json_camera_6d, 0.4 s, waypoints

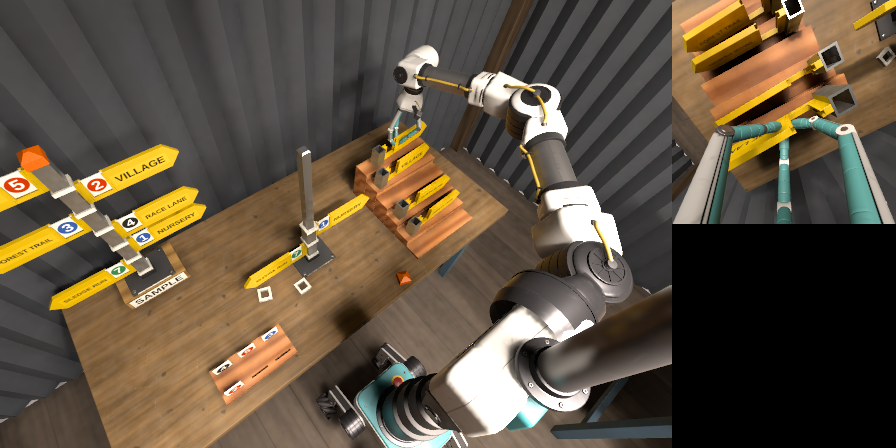R 220 -300 1231, -9 57 82, -94 -32 12, 15, tips 0 -11 199, 16 10 199, -10 6 199. Base. Camera 1104, 3 -53 -84
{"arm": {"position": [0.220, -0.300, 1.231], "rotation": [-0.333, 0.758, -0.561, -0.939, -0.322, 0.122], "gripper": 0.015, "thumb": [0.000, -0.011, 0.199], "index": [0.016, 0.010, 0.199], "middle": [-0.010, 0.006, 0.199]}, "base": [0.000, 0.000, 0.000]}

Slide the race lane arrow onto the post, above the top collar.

{"arm": {"position": [0.198, -0.317, 1.144], "rotation": [-0.332, 0.757, -0.562, -0.939, -0.321, 0.123], "gripper": 0.000, "thumb": [0.000, 0.006, 0.192], "index": [-0.005, -0.001, 0.190], "middle": [0.012, -0.011, 0.187]}, "base": [0.000, 0.000, 0.000]}
